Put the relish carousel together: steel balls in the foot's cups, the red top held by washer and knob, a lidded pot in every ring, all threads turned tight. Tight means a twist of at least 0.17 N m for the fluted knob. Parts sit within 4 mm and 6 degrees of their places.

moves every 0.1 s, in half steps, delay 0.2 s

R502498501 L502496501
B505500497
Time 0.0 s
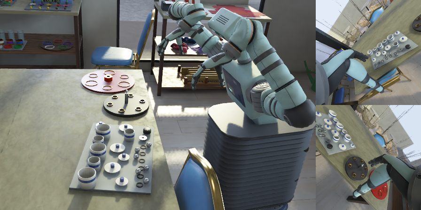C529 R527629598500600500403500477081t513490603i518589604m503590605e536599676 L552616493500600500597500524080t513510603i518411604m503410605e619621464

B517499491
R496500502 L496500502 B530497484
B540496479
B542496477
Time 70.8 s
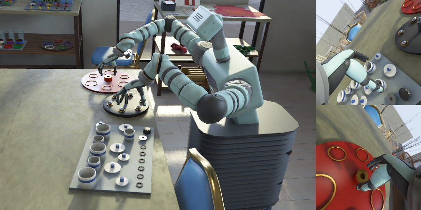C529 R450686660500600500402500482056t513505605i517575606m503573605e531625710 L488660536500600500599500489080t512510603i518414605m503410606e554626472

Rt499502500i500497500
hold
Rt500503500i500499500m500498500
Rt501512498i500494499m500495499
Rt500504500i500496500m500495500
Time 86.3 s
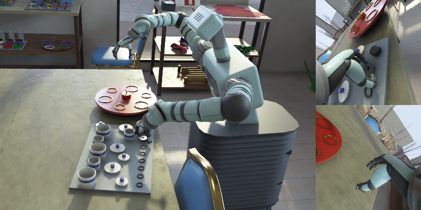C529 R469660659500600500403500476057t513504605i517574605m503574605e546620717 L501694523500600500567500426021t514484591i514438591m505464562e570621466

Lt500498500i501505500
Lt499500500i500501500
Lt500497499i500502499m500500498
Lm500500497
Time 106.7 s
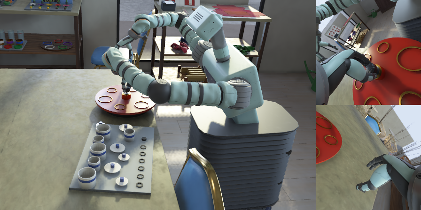C529 R469660659500600500403500476057t513504605i517574605m503574605e546621717 L479674595500600500456500410025t513479604i517441605m504442605e516640524

L504498498500474500500t500501500i500498500m500497500
L504498498499454502500t500503500i500496500m500496500
L504496498500432500500t501505500m500496500
L503496499500414500500i500498500
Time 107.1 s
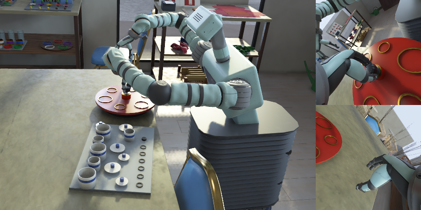C529 R469660659500600500403500476057t513504605i517574605m503574605e546621717 L479674595500600500465500406029t512482604i517439605m504440605e517640521

L503496499500406500500m499498500
L504496498500404500500t500501500
L503496499502404501500
L503496499502404501500
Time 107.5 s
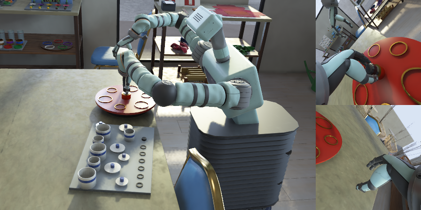C529 R469660659500600500403500476057t513504605i517574605m503574605e546621717 L479674595500600499526499403037t513486604i517436605m504436605e520633510

L501496498500402500500
L501496498500402500500
L502496501500402500500
L502496501499402502500e510444595
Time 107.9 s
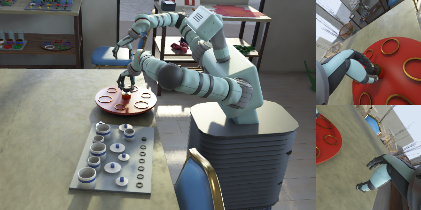C529 R469660659500600500403500476057t513504605i517574605m503574605e546621717 L480674595501600499585499447038t513486604i517436605m503435605e523617513

L501496498499402502500
L501494498499402502500
L503496499498402499500
L503496499498402499500t500499500m500501500
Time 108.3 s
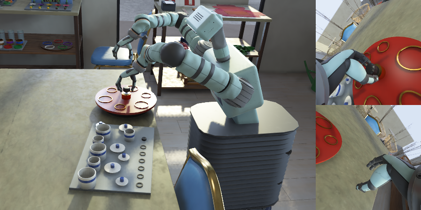C529 R469660660500600500403500476057t513504605i517574605m503574605e546620717 L479674595501600501598499518038t513486604i517436605m503435605e526604532

L504496500500418500500t500495500i500504500m500505500
L506496501500438500500
L504496500500460500500t500495500i500504500m500505500
L503496499500480500500t500496500i500504500m500505500
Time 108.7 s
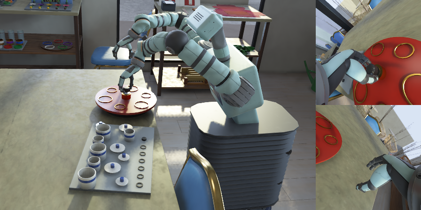C529 R469660660500600500403500476057t513504605i517574605m503574605e546620717 L479674595500600501563499578035t513485604i517437605m503437605e530601554

Lt500501500i500504500m500505500
Li500502500m500505500
L503498499500500500500t500497500i500501500m501500500
Lt501489498i500505499m500502499
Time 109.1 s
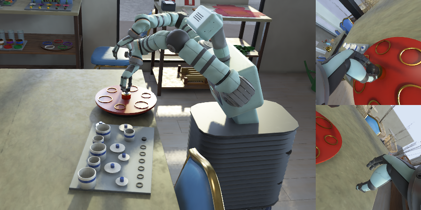C529 R469660659500600500403500476057t513504605i517574605m503574605e546620717 L479674595500600501546499589027t512482605i517441605m503443605e531602559

Lt502482496i500510498m500504498
L503498499500502500500t502481495i500512497m500507498
L502498497500508500500t502481495i499513496m500508497
L502496497500524500500
L501496498500546500500
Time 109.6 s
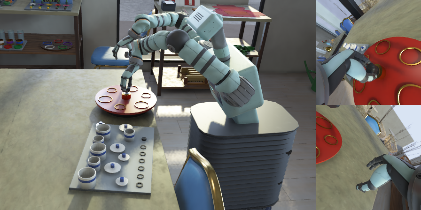C529 R469660660500600500403500476057t513504605i517574605m503574605e546620717 L479674595500600500547499588024t512479604i518442605m503443605e531602559

L501498498500568500500
L503498499500586500500
L503498499500594500500
L503498499503598499500
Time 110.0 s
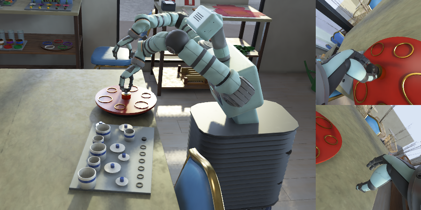C529 R469660660500600500403500476057t513504605i517574605m503574605e546620717 L479674595500600500574500568024t513480605i517442605m503445605e529600550

L504498498503598499500
L504498498500596500500
L503498499500598500500
L504498500501598498500
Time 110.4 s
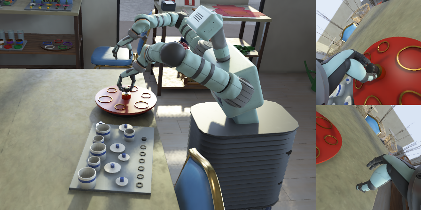C529 R469660659500600500403500476057t513504605i517574605m503574605e546620717 L479674595501600500600499500023t513479605i517442605m503444605e525606527

L504498498501598498500
L504498498501598498500t501482495m501507498
L504498498501596498500
L503498499501598498500
